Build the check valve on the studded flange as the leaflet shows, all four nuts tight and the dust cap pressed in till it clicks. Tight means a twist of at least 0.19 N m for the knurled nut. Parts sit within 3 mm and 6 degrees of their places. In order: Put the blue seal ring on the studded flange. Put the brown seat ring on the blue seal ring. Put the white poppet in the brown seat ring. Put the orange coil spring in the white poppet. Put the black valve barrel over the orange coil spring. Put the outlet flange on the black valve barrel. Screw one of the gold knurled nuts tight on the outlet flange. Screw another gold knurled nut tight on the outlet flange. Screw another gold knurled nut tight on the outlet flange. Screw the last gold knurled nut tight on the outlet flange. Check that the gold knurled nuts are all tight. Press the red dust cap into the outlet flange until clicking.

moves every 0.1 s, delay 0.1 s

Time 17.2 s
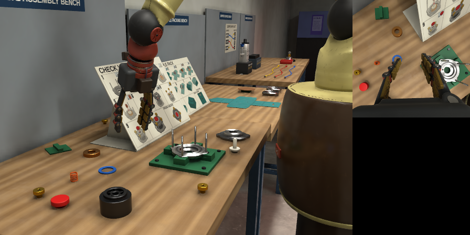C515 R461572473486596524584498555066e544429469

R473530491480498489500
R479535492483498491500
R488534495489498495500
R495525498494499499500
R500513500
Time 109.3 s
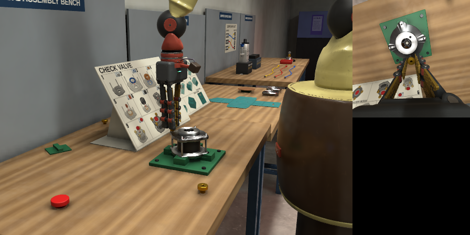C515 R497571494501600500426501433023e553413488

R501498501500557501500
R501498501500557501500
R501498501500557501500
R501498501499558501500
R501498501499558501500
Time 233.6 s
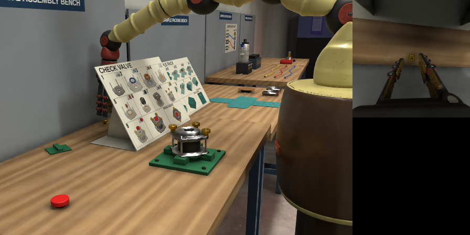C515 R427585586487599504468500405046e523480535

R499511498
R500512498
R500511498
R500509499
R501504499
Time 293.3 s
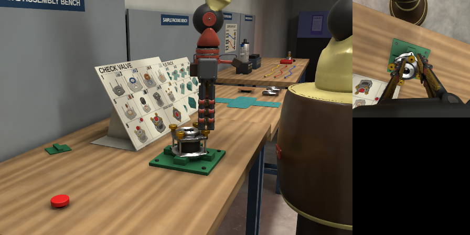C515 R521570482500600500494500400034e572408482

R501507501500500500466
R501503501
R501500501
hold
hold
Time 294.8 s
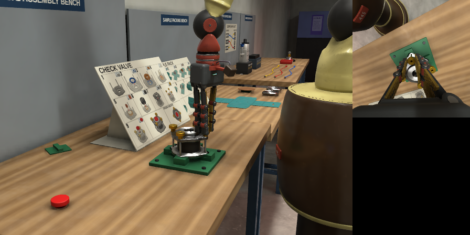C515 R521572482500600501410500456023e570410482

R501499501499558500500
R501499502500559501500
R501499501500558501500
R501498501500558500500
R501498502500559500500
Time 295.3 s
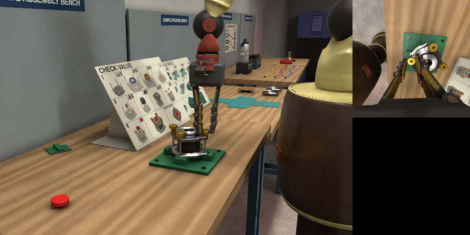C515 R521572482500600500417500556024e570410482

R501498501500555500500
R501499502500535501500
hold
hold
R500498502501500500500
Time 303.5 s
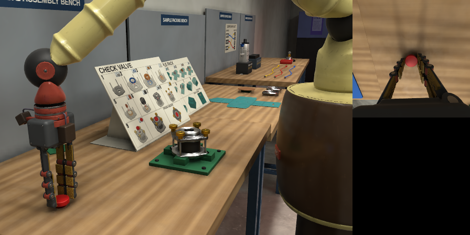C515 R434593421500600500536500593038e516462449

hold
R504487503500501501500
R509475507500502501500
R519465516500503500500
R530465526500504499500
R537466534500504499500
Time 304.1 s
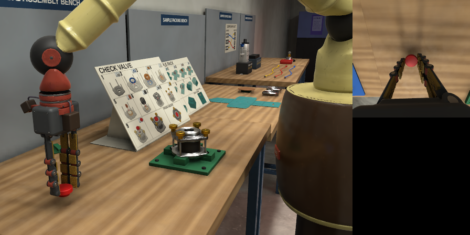C515 R439583425499600500539501592038e522447453

R541468538500503499500
R544472540501503499500
R546476542501504498500
R547480542501505498500
R547482543500505499500
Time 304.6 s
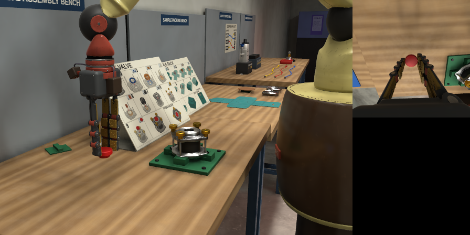C515 R463568447499600499547501588038e537424465

R548484543500504499500
R549486544501504499500
R549489544501505498500
R548491544501505498500
R549494545500504499500
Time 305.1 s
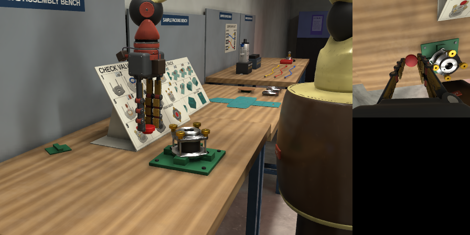C515 R488562470499600499554501584038e553410476

R548497544501504499500
R545500541501504499500
R538503535501503499500
R525510523501503499500
R511515511501503499500
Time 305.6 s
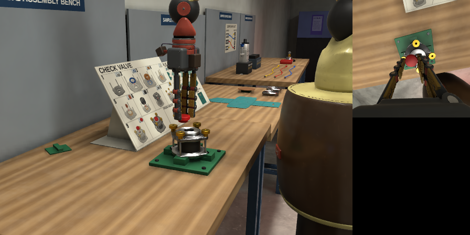C515 R508563488499600499559501581038e563405485

R503511503
hold
hold
R502498501
hold
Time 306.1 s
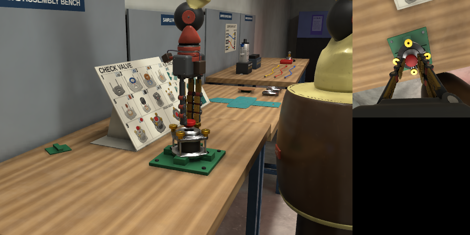C515 R509566489500600500560500580038e561406486

hold
hold
hold
R502503501
R502508501
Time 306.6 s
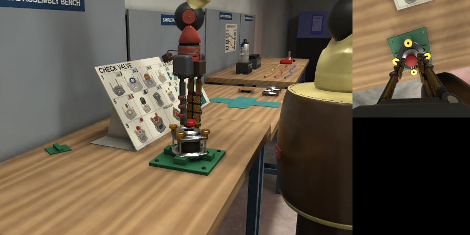C515 R509567489500600500560500580038e561406486

R501509501
R500507501
R501505501
R502505501
hold
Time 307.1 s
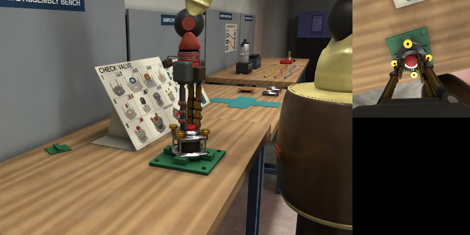C515 R509571489500600500560500580038e558409486

hold
R501503500
R501504500
R501505500
R501506500
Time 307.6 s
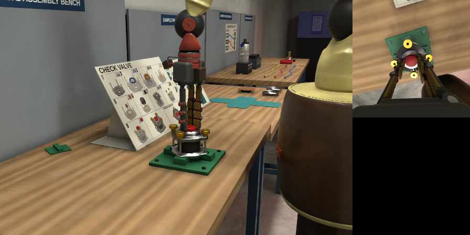C515 R509571489500600500560500580038e557409486

R501507500
hold
hold
R501504500
R501502501e495500501
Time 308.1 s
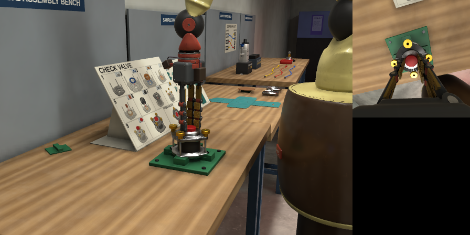C515 R509571489501600500560500580038e557409486

R502499501
R502497501
R502496500
hold
hold
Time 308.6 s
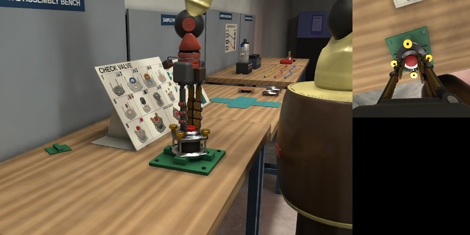C515 R509571489500600500560500580038e557408486

R502496501499500500513
hold
hold
hold
hold
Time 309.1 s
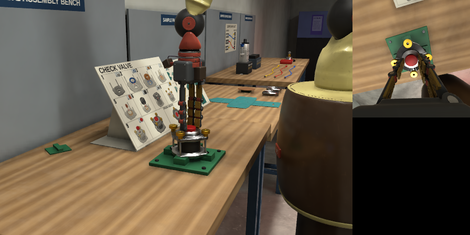C515 R509570489500600499560500580051e558408486

hold
hold
hold
hold
R501487500
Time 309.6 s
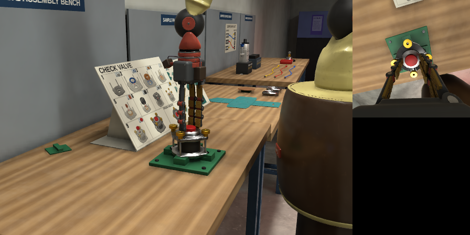C515 R509570489500600499560500580051e557408486

R502475500501501501507
R504468501505503506500
R508469502508505511519
R509475501510506514500
R508483501510506514530
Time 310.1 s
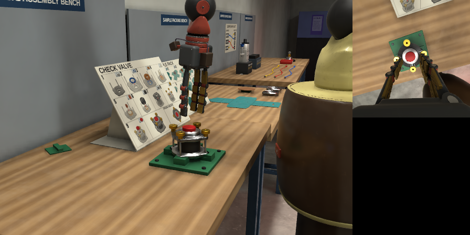C515 R512557489485598512566501575063e575399482

R506489500509505512500
R505490500507505511528
R506489501507505512500
R507488502507505513523
R509487501508505514500
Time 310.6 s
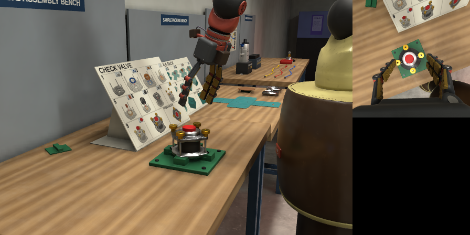C515 R514552489468591525571506570100e596403479

R509486501509506516519e539515500
R508485501509506517500
R507486501508505517522
R506487501506504514500
R506491501504503510500
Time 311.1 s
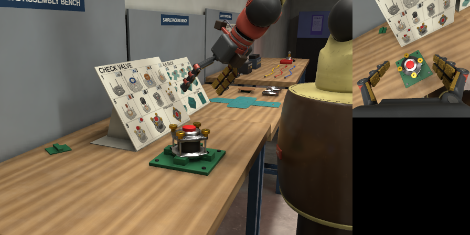C515 R518546489447574541574516565132e615412481

R503495501502502506500
hold
hold
hold
hold
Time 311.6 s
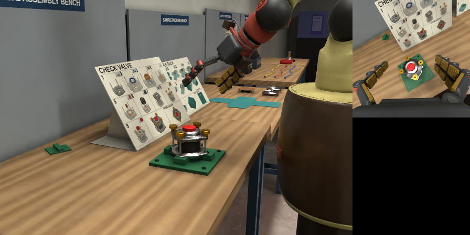C515 R518545489444571544574519564132e617413482

hold
R502498501
R502499501
R502499501
hold
hold
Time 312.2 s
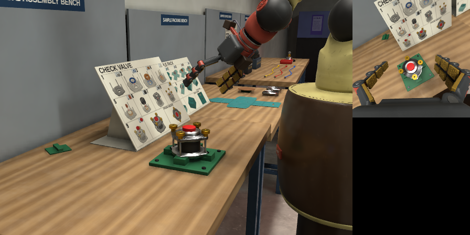C515 R519545489444571544574519564132e617413482

hold
hold
hold
hold
hold
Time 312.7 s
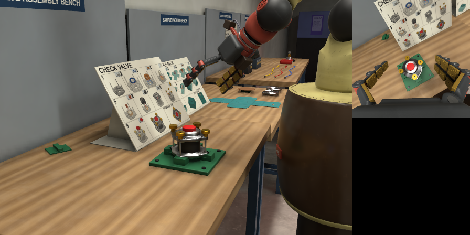C515 R519545489444571544574519564132e617413482

done
